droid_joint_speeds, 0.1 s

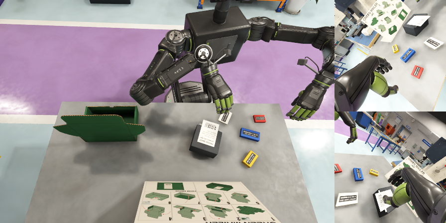R joints 83 44 -46 135 60 -101 61, 420 -121 997, 30 8 -95, 92 24 31, 42, tips 15 18 124, 21 75 125, 4 76 125, -13 76 122, -28 78 109. L joints 103 56 -82 101 101 -70 0, 494 196 952, 0 0 -100, -69 73 0, 51, tips 15 -14 124, 21 -80 125, 4 -80 125, -13 -80 121, -28 -83 109. Torso joints 252. Base. Camera 729 -443 1657, -45 13 -89, 25 97 2

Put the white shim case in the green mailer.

[-0.28, -0.10, -0.15, -0.09, 0.10, 0.34, -0.43, 0.25, 0.000, -0.012, 0.000, 0.000, 0.017, 0.000, 0.000, 0.012, 0.000, 0.000, 0.012, 0.000, 0.000, 0.000, 0.000, 0.00, 0.00, 0.00, 0.00, 0.00, 0.00, 0.00, 0.46, 0.000, 0.000, 0.000, 0.000, 0.000, 0.000, 0.000, 0.000, 0.000, 0.000, 0.000, 0.000, 0.000, 0.000, 0.000, 0.000, 0.000, 0.000, 0.00]
